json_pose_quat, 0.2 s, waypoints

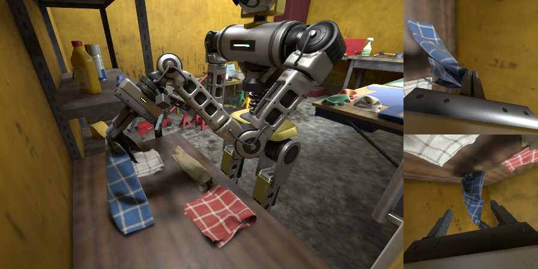R 448 -89 990, 56 72 -41, -79 62 0, 87. L 550 46 1065, 77 -1 -64, 63 -14 76, 3. Base. Camera 579 518 1269, -45 -76 -46, -85 52 -2
{"right": {"position": [0.448, -0.089, 0.990], "rotation": [0.489, -0.366, 0.755, 0.239], "gripper": 0.087}, "left": {"position": [0.550, 0.046, 1.065], "rotation": [0.283, 0.684, 0.591, 0.319], "gripper": 0.003}, "base": [0.000, 0.000, 0.000]}

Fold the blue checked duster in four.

{"left": {"gripper": 0.001}}
